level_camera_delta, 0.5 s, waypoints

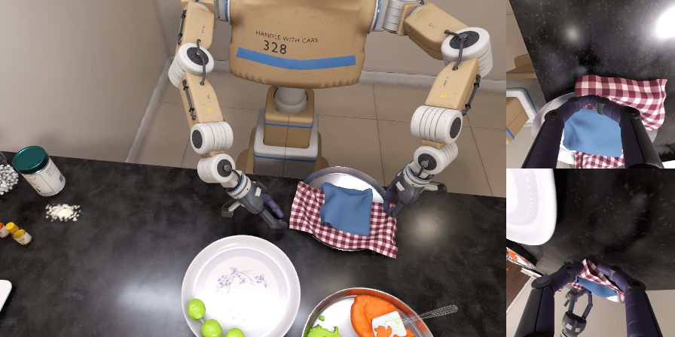R 69 839 449, 65 74 -15, -15 31 94, 21, tips 0 -19 146, 0 18 147. L 351 838 481, -14 99 2, -11 0 -99, 0, tips 0 5 143, 0 -5 145. Camera 867, 0 81 59, 100 0 0

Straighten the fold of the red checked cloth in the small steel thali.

R488466514512516508499i500501500 L500500500500500500500t500480487i500532478
